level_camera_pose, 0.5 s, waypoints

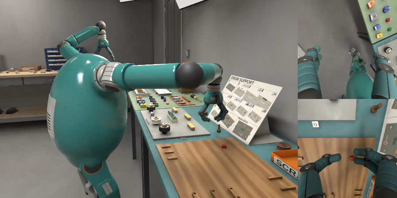R 287 367 1028, 2 100 2, 98 -2 22, 27, tips 0 -22 129, 12 21 131, -12 21 131. L -330 120 1737, 4 100 4, 94 -2 -34, 126, tips 0 75 145, 12 -74 147, -12 -74 147. Base. Camera 469, -1 24 97, 100 2 0
R572592507502600502598498522027t500500500i500500500m500500500 L417530684504600504594498466126t500500500i500500500m500500500 B500500500

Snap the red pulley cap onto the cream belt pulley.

R582606490502600501598498522027 L418530684503600504594498466126
